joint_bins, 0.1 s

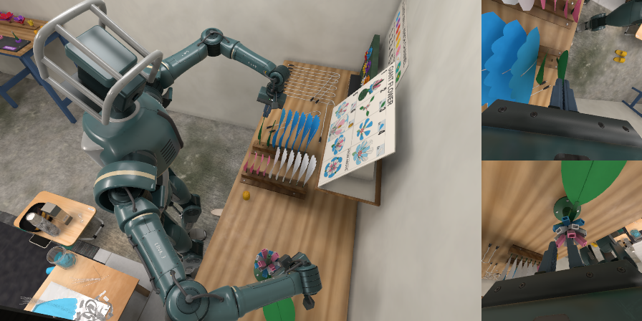R joints 88 66 -106 79 -61 76 65, 447 -378 971, -14 40 -90, -87 -48 -8, 20. L joints 100 38 -109 81 -75 90 -73, 498 242 1045, -20 6 -98, -90 38 21, 1. Torso joints 488. Base. Camera 317 -602 1877, 4 59 -81, 99 -11 -3

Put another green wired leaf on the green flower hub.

133 120 129 140 118 132 125 46 126 124 130 122 140 137 137 1 128 128 128 128
